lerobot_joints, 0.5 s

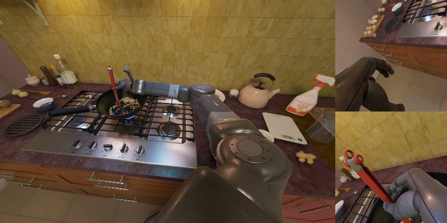R joints 71 48 -76 73 27 -25 134, 724 -298 187, 67 64 -37, 67 -74 -5, 6, tips 15 35 124, 23 56 125, 6 56 125, -10 43 56, -22 42 51. L joints 90 79 -75 133 70 -80 55, 384 293 223, 0 0 -100, -100 0 0, 68, tips 15 -5 125, 24 -88 125, 7 -89 126, -10 -41 66, -22 -39 59. Torso joints 379. Base. Head -46 42. Camera 52 -59 568, 52 -53 -67, -72 -70 0
{"right_j1.pos": 71.0, "right_j2.pos": 48.1, "right_j3.pos": -76.0, "right_j4.pos": 73.2, "right_j5.pos": 27.4, "right_j6.pos": -24.6, "right_j7.pos": 133.6, "right_grip.pos": 7, "right_thumb_x.pos": 15.3, "right_thumb_y.pos": 34.8, "right_thumb_z.pos": 124.1, "right_index_x.pos": 23.3, "right_index_y.pos": 56.0, "right_index_z.pos": 125.3, "right_middle_x.pos": 6.4, "right_middle_y.pos": 56.3, "right_middle_z.pos": 124.5, "right_ring_x.pos": -10.2, "right_ring_y.pos": 43.1, "right_ring_z.pos": 56.1, "right_little_x.pos": -21.8, "right_little_y.pos": 41.7, "right_little_z.pos": 50.7, "left_j1.pos": 90.5, "left_j2.pos": 78.6, "left_j3.pos": -74.7, "left_j4.pos": 133.1, "left_j5.pos": 70.5, "left_j6.pos": -79.7, "left_j7.pos": 55.2, "left_grip.pos": 71, "left_thumb_x.pos": 15.5, "left_thumb_y.pos": -5.3, "left_thumb_z.pos": 124.5, "left_index_x.pos": 23.9, "left_index_y.pos": -87.8, "left_index_z.pos": 125.4, "left_middle_x.pos": 6.7, "left_middle_y.pos": -88.7, "left_middle_z.pos": 125.6, "left_ring_x.pos": -9.9, "left_ring_y.pos": -40.7, "left_ring_z.pos": 65.6, "left_little_x.pos": -21.7, "left_little_y.pos": -39.4, "left_little_z.pos": 59.3, "t1.pos": 378.8, "forward.pos": 0.0, "left.pos": 0.0, "turn_left.pos": 0.0, "pan.pos": -45.9, "tilt.pos": 42.0}

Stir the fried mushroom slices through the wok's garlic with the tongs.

{"right_j1.pos": 65.1, "right_j2.pos": 60.0, "right_j3.pos": -72.5, "right_j4.pos": 88.8, "right_j5.pos": 22.2, "right_j6.pos": -27.1, "right_j7.pos": 139.4, "right_grip.pos": 0, "right_thumb_x.pos": 17.0, "right_thumb_y.pos": 50.5, "right_thumb_z.pos": 119.2, "right_index_x.pos": 21.6, "right_index_y.pos": 47.9, "right_index_z.pos": 122.2, "right_middle_x.pos": 5.8, "right_middle_y.pos": 50.8, "right_middle_z.pos": 121.6, "right_ring_x.pos": -10.3, "right_ring_y.pos": 43.4, "right_ring_z.pos": 56.0, "right_little_x.pos": -21.4, "right_little_y.pos": 41.7, "right_little_z.pos": 50.7, "left_j1.pos": 90.3, "left_j2.pos": 78.6, "left_j3.pos": -74.9, "left_j4.pos": 133.0, "left_j5.pos": 70.3, "left_j6.pos": -79.4, "left_j7.pos": 55.2, "left_grip.pos": 71, "left_thumb_x.pos": 15.4, "left_thumb_y.pos": -5.6, "left_thumb_z.pos": 124.5, "left_index_x.pos": 23.9, "left_index_y.pos": -88.0, "left_index_z.pos": 125.4, "left_middle_x.pos": 6.6, "left_middle_y.pos": -89.5, "left_middle_z.pos": 125.6, "left_ring_x.pos": -9.9, "left_ring_y.pos": -41.4, "left_ring_z.pos": 65.7, "left_little_x.pos": -21.6, "left_little_y.pos": -39.5, "left_little_z.pos": 58.7, "t1.pos": 380.2, "forward.pos": 0.1, "left.pos": 0.0, "turn_left.pos": 0.0, "pan.pos": -45.8, "tilt.pos": 42.0}
